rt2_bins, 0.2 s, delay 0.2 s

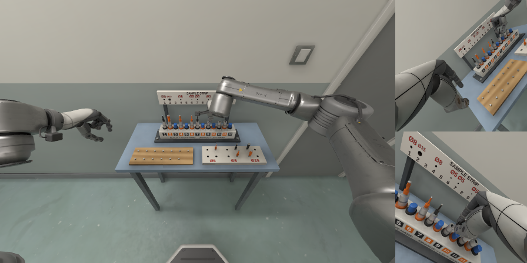R 712 -64 150, 25 0 -97, 97 2 25, 1, tips 16 37 134, 18 60 135, 7 49 67, -11 47 60. L 507 362 230, 19 -7 -98, -92 33 -21, 18, tips 15 -27 134, 17 -75 136, 7 -47 80, -11 -44 71. Base. Head 0 43. Camera 138 2 594, 72 0 -69, 0 -100 0

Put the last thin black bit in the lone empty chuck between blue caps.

0 129 128 128 128 128 128 255 128 128 128 128 128 128 128 128 128 128 128 128 128 128 128 128 128 128 210 128 128 128 128 128 128 128 128 128 128 128 128 128 128 128 128 128
